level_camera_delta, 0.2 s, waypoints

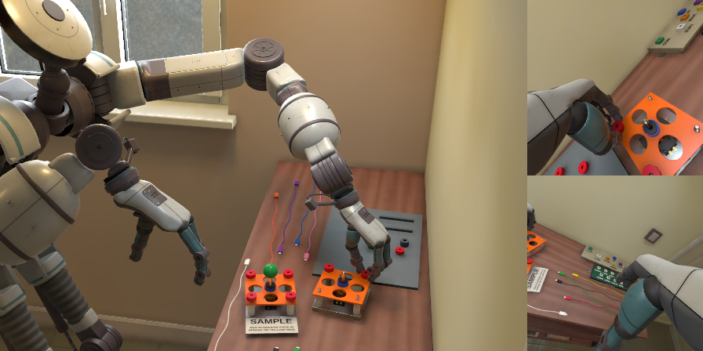R -170 741 1108, 0 100 0, 92 0 -40, 119, tips 21 -14 152, 30 130 154, 6 130 155. L 260 988 1454, 1 100 0, -83 1 56, 9, tips 21 -45 152, 35 -81 156, 8 -67 151. Base. Camera 1059, 0 45 89, 100 -1 0

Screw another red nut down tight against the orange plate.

R500500500 L499498497499524501491t503495499i498513496m500497502 B500500500
